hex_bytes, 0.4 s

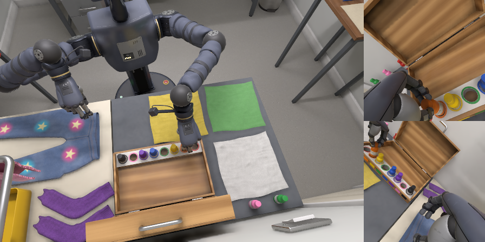R -365 661 358, 0 100 0, 36 0 -93, 38, tips 15 20 125, 24 73 125, 6 73 125, -10 40 66, -22 39 59. L 2 759 249, -2 100 3, -28 -3 96, 13, tips 16 -30 124, 24 -57 125, 6 -58 125, -10 -43 56, -22 -41 51. Base. Camera 863, -1 91 42, 100 1 0

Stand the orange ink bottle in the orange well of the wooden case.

8008008008008008009BB8008008008008008008008008008008008008008008008017F7886800800800FEB7F47FC7FF800800800800800800800800800800800800800800800
